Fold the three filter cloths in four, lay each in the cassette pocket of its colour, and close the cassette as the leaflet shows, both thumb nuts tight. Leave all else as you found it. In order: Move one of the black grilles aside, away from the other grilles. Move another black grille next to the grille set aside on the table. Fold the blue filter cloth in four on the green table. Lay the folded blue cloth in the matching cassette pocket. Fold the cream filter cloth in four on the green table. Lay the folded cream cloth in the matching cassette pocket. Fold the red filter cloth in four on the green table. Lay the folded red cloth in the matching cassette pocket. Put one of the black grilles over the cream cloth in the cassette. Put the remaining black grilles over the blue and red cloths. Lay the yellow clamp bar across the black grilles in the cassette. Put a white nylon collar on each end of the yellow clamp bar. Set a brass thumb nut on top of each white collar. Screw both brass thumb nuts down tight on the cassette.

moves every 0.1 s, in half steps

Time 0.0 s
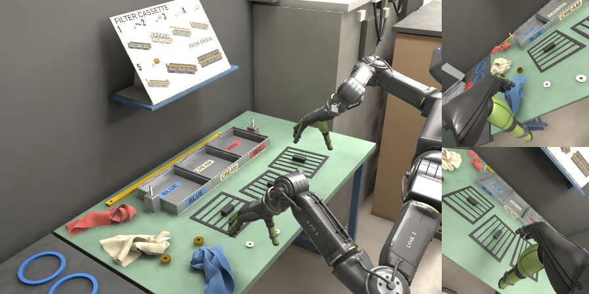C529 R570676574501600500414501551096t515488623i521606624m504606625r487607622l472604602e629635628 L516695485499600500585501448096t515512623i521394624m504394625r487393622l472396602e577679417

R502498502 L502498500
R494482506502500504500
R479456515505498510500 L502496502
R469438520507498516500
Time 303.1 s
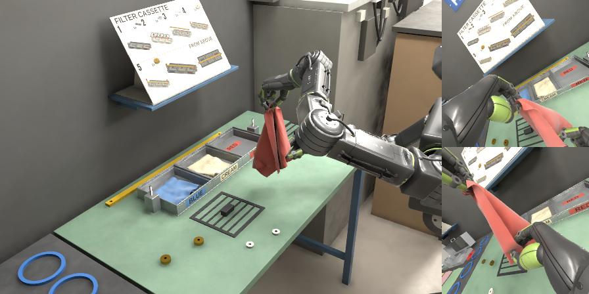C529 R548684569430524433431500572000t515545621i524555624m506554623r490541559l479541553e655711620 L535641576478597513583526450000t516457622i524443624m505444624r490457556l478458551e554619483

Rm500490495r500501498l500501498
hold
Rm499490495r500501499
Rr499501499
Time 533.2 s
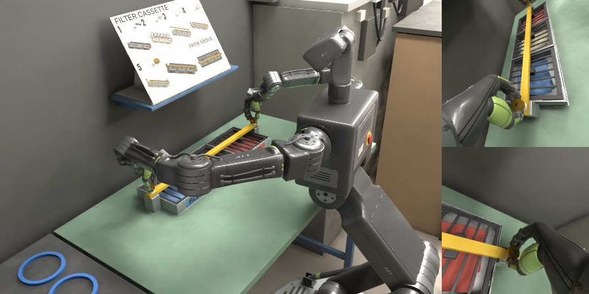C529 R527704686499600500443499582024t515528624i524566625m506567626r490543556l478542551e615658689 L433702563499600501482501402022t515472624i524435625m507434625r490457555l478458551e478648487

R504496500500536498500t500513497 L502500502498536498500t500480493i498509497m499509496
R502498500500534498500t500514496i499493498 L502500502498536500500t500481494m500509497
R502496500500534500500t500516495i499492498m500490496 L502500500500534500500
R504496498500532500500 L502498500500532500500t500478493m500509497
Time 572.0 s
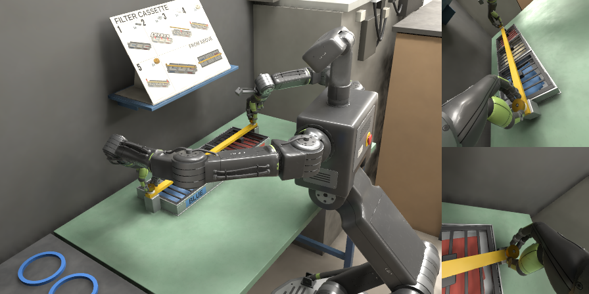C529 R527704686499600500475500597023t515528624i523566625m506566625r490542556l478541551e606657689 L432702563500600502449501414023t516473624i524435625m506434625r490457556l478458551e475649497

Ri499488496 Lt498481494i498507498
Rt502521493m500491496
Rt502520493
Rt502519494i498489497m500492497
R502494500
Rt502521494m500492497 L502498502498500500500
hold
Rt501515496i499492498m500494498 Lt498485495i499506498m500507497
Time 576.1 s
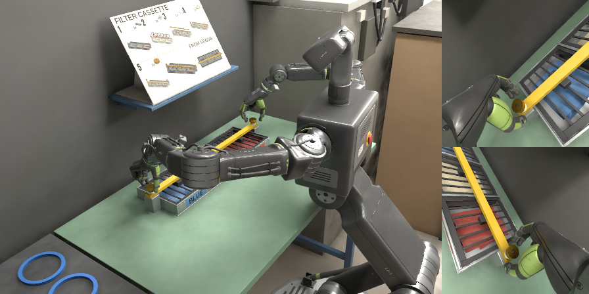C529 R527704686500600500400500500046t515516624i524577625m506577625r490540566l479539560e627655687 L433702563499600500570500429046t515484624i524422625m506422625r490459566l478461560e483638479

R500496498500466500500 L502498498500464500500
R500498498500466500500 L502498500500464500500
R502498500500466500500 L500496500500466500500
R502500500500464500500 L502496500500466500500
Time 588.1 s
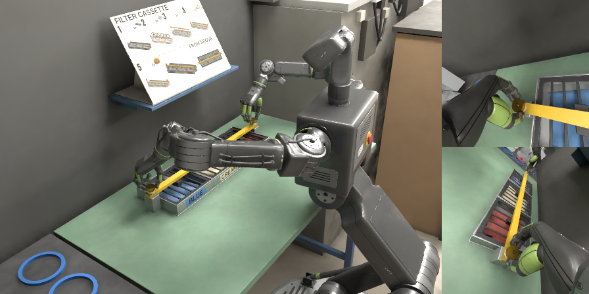C529 R527704686500600499428499430026t515527624i524567625m506568625r490540565l479539559e615657689 L433702563500600499600500499026t515473624i523433625m506432625r490460565l479461559e479634492

R502498498500502500500t503528491i498485496m499486495 L500498498502502500500t502477493i499511497m499511496l501500497
R500498498500514500500t503526491r500500497l501500497 L500498498502514500500t502478493r500500497l501500497
R500498498500528500500i498486496m500486495r500500497 L500498498500526500500t503475492i498513497m500512496r500500497
R500498498500534500500t503526491l501501498 L500498500500534500500t503474491r500500497l500500498
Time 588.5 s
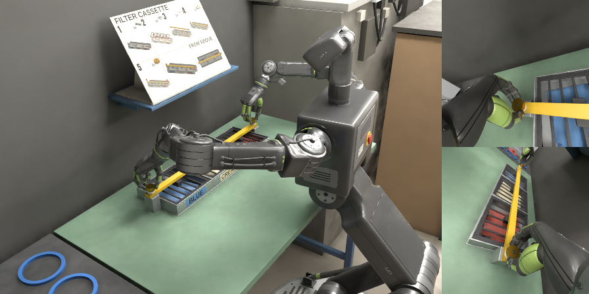C529 R527704686500600499419499441023t515528624i524565625m506566625r490540561l479539555e617656689 L433702563500600499599500486023t515472624i524434625m506434625r490460561l479460556e480635489

R500498498500534500500t503525491m500488496r500500497l500500498 L500498500500536500500i498514496m500513495r500500497l500500498
R502498498500534500500t503524492i498488496l500500498 L500498500500534500500i499513496m500512496l500500498
R502498498500534500500t503522493i498489497m499490497r500501497l500500498 L502498500502534500500t502476492i499512496m500510496r500499497l500499498
R500498500500534500500t502520494i499490497m500491497l500501498 L502498498502534500500t502478493i499510497m500509497l500499498e509504479
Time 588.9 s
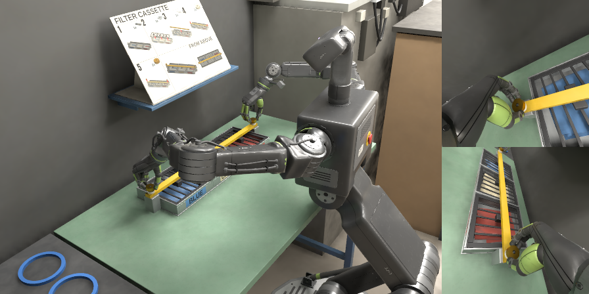C529 R527704686500600499407500463023t515528624i524565625m505566625r490541558l479540553e622656688 L433702563500600500592500460023t515472624i524435625m506435625r490460558l479460553e481637484

R500498500500534502500t502518495i499491498r500501498 L502498500500536500500t502480494i498509497m500508497
R502498500500536502500t502516495i499492497m500492497r499501498l500501499 L502498500500536500500t501482495i498508498r500499499l500499499
R502498498500536500500t502515496i498493498m500493498l500501499 L502498500502534500500t501483495m500507497l500499499
R500498498500534500500t502514496r499501499 L502500500500534500500t501484495i499508498r499499499
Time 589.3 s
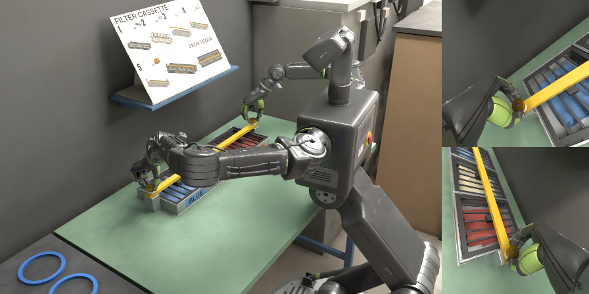C529 R527704686500600499401500489023t514527624i524565625m506566625r490542556l478541551e626655687 L433702563500600500578500438023t515473624i523434625m506435625r490459557l478459552e483638480

R500496500500534500500t502516495i498492498m500493497r500502499 L502500500500534500500m500506498r499499499
R502496500500534500500t503518495i498491498m500492497l500501500 L500498500500534500500t501483495m500507498
R502498500500536500500t503519494i498491497 L502498500500534500500t502480494i499509497m500508497r500499499
R502498500500536500500t503520494i498490497m500491497 L502498500500536500500t502478493i499510497m500509497e502504496
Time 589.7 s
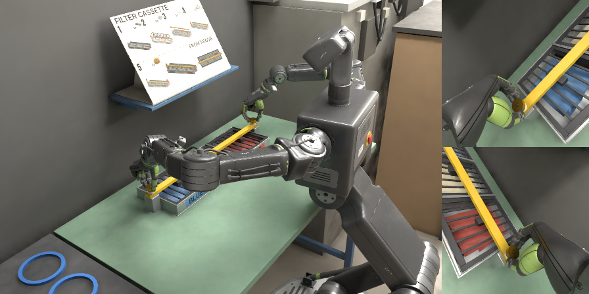C529 R527704686500600500401500515023t515527624i524566625m506566625r490543556l478542551e627655687 L433702563499600500560500420023t515473624i523434625m506435625r490458556l478458551e483640479

R502496500500534500500 L502498500500536500500
R502496500500534500500 L502498500500536500500t502478493
R502498500500536500500 L502498500502534500500r500499500
R502498500500536500500 L502500500500534500500
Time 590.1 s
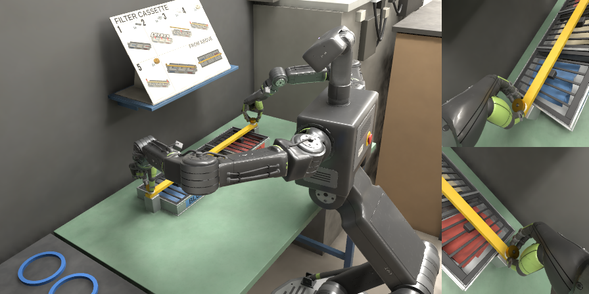C529 R527704686500600500408500540023t515528624i524566625m506566625r490543556l478542551e626655687 L432702563499600501537501407023t515473624i524435625m506435625r490457556l478458551e483642479

R502496500500534500500e484492505 L502500500500536500500
R502496500500534500500 L502500500500536500500
R502498500500536500500 L502500500500534500500
R502498500500536500500 L502500500500534498500t501479493m500508497
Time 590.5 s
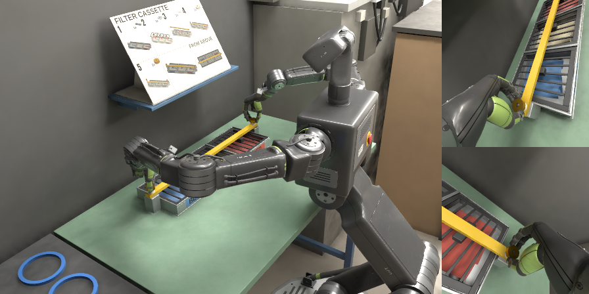C529 R527704686499600500422500563023t515528624i524566625m506566625r490543556l478542551e623654688 L432702563499600501512501401023t515473624i524435625m506435625r490457556l478458551e481645481

R502496498500534500500 L502500500500536498500
R502498498500534500500t501519494 L504500500500536500500e488506525
R502498500500534500500 L504500500498534500500
R502498500500534500500 L504500500498534500500
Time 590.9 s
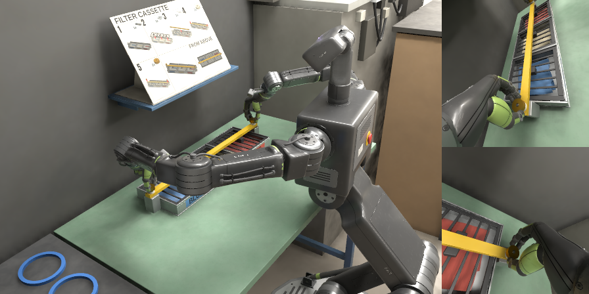C529 R527704686499600500441499580023t514528624i524566625m505566625r490543556l478542551e617655689 L432702563500600500486500401023t515473624i524435625m506435625r490457556l478458551e479647486

R502498500500534500500 L504500500500536500500
R502496500500534500500 L504500500500536500500
R502496500500534500500 L504498500498534500500
R502498500500536500500 L504498500498534500500
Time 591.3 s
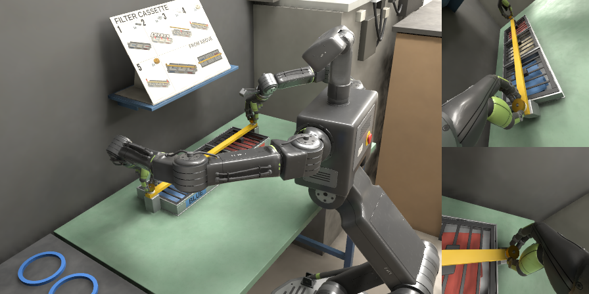C529 R527704686499600501463499593023t514528624i524566625m505566625r490543556l478542551e610655689 L432702563500600501461501408023t515473624i524435625m506435625r490457556l478458551e476649493

R502498498500532500500 L504500500500532500500
R504496498500520500500 L504498500500522500500
hold
Rt503518495
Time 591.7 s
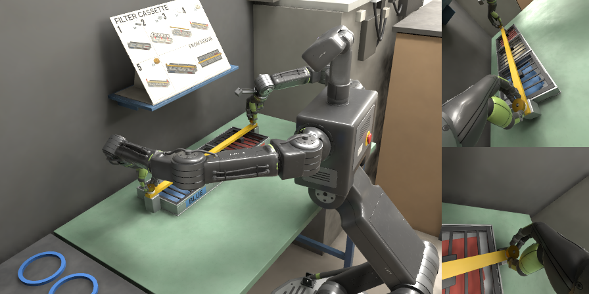C529 R527704686499600501475499597023t514528624i524566625m505566625r490543556l478542551e606656689 L432702563500600502449501414023t515473624i524435625m506435625r490457556l478458551e475650497

hold
R502498500t502513496i499492498m500493497 Lt501483495i499507498m500506498
Rt500505499i500497499m500498499 Lt500494499i500503500m500502500
Rt499499500i500501500m500501500 Lt500501500i500499500m500499500
Rt500497500i500503500m500503500 Lt500503500i500497500m500497500
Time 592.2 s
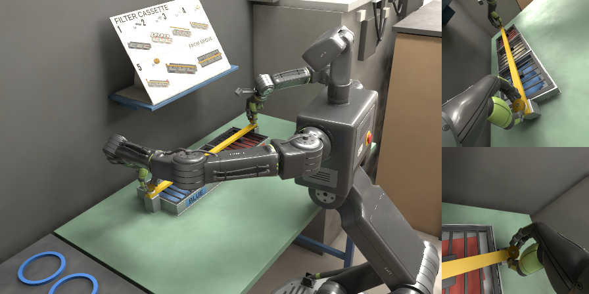C529 R527704686499600501475499597025t514527624i524567625m505567625r490543556l478542551e606656689 L432702563500600502449501414025t515475624i524434625m506434625r490457556l478458551e475650497

Rt500495500i499505500m500505500 L502500500t500504500i500494500m500495500
Rt500489500i499511500m500511500r500498504l501498503 Lt500509500i500489500m500488500r500502503l500501501
Rt501491500i500509500m501509500r500499503l500499503 Lt500510500m500490500r500501503l501502505
Rt501495500i500505500m501505500r500498507l500499504 Lt500505500i500495500m500494500r500502506l500501504
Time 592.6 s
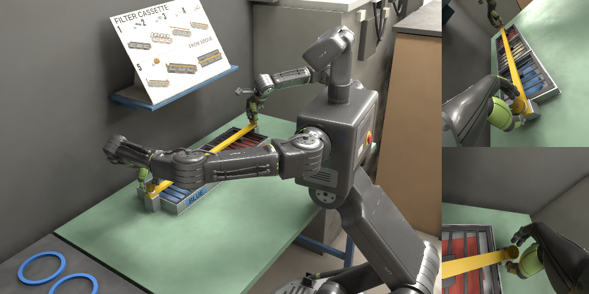C529 R527704686499600501475499597044t514518624i524577626m506577625r490542558l478541553e606656689 L433702564500600501449501414044t515483624i524424625m506424625r490458558l478460553e475650498

R502498498r500499504l500499502 Ll500501503
Rr500500504l501498504 Ll500500502
Rr500500502 Lr500500502
Rr500500502l501499503 Lr500500502l501500502
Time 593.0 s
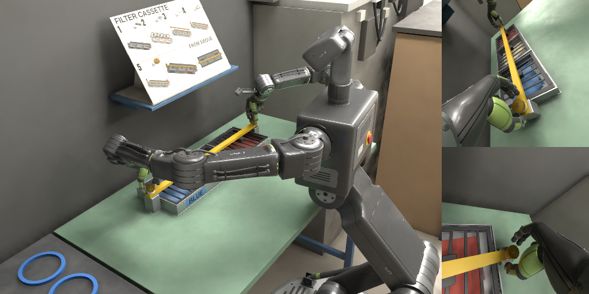C529 R527704686499600501475499597046t515517624i524577626m506578625r490541563l478539557e606656689 L432702563500600501449501414046t515484624i524423625m506423625r490459563l478460556e475650498

R502498500498498500500r500500502 L502498498498498500500r500500502e502490502
R502498500500486500500r500500502l500500502e514496501 L502498498498486500500r500500502l500500502
R502498500500472500500r500499501 L502496500500472500500
R502496500500466500500r500499501 L502496500502466500500r500501501
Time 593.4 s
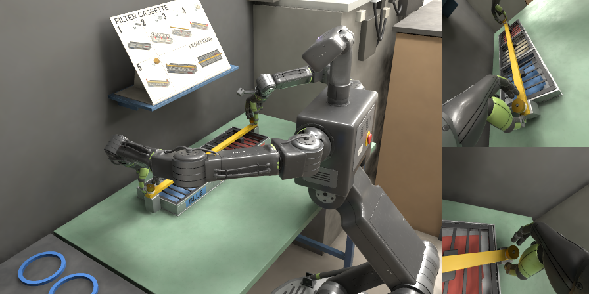C529 R527704686500600500465500594046t515517624i524577626m506578625r490541566l479539560e609655690 L432702563500600500458500409046t515484624i524423625m506423625r490459565l478460559e476648495

R504498498500466500500 L504498500502464500500l501500501
R502498500500466500500 L502498500500464502500
R502498500500466500500 L502498498500466502500
R502498500500466502500 L502498498500466500500
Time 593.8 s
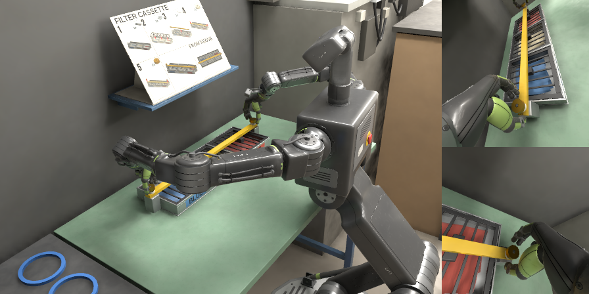C529 R527704686500600500445500583046t515517624i524577626m506578625r490540566l478539560e615655689 L433703563499600500481500402046t515484624i524423625m506423625r490460566l479460559e478647488

R502498500500466502500 L500496500500466500500
R502498500500464500500 L502498500500466500500
R502498500500464500500 L502498498500466502500
R502498500500466500500 L502496498500466502500
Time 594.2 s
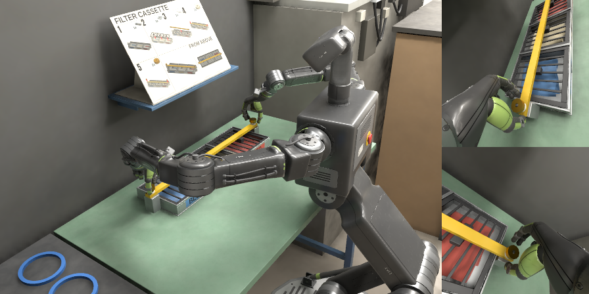C529 R527704686500600500422500563046t515517624i524577626m506578625r490540566l478539560e622655688 L433702563500600500510500400046t515484624i524423625m506423625r490460566l479460559e480645483

R502498500500466502500 L502498500500466500500e509480487
R502498500500466502500 L502498500500466500500
R502498500500466500500 L502496500500466502500
R502498500500466500500 L502498500500466502500
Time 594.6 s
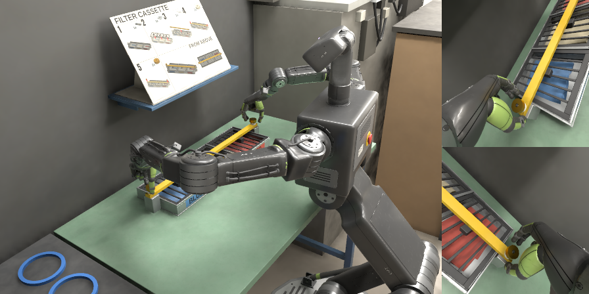C529 R527704686500600500409500541046t515517624i524577626m506578625r490540566l478539560e626655688 L433702563499600500535500406046t515484624i524423625m506423625r490460566l479460559e482642480

R500498498500466500500 L500498500500464500500
R502498498500466500500 L500498498500464500500
R502498500500466500500 L502498498500466500500
R502498500500466500500e502494502 L504496500500466500500
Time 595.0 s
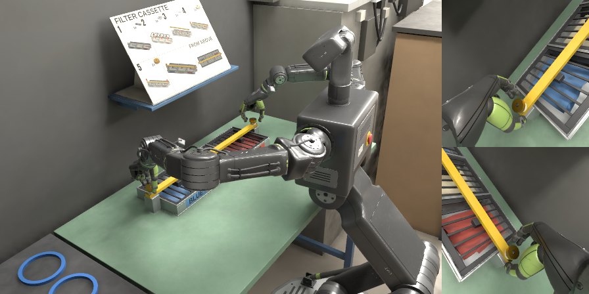C529 R527704686500600500401500516046t515517624i524577626m506578625r490540566l478539560e627655687 L432703563500600500558500419046t515484624i524423625m506423625r490460566l479460559e483639479

R502498500500466500500 L502498500500466500500e500500500
R502496500500466500500 L502498500500464500500
R500498498500464500500 L502500498500464500500
R502498498500464500500 L500496500500466502500
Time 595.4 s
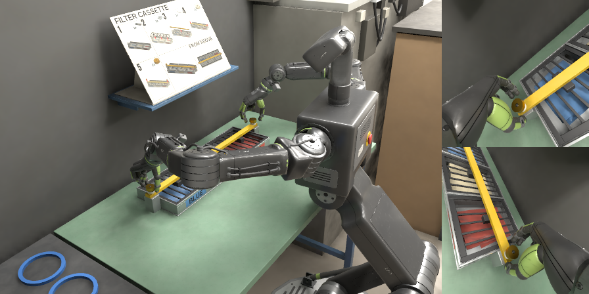C529 R527704686500600499400500490046t515517624i524577626m506578625r490540566l478539560e626655687 L433703563500600500577500437046t515484624i524423625m506423625r490460566l479460559e483638480

R502498498500466500500 L500496500500466500500
R502498498500466500500 L502496500500466500500
R502498498500466500500 L502498498500464500500
R502498500500466500500 L502498498500464500500
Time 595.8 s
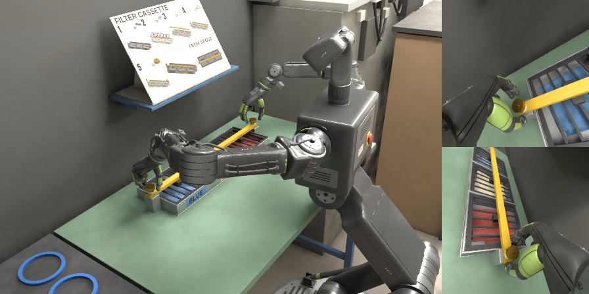C529 R527704686500600499406500465046t515517624i524577626m506578625r490540566l478539560e623655688 L432702563500600500591500459046t515484624i524423625m506423625r490460566l479460559e482637483

R500498500500464500500 L502498500500466500500e492488525
R500498498500464500500 L502498500500466500500
R502498498502466500500 L502498500500466502500
R502498498502466500500 L502500498500466500500
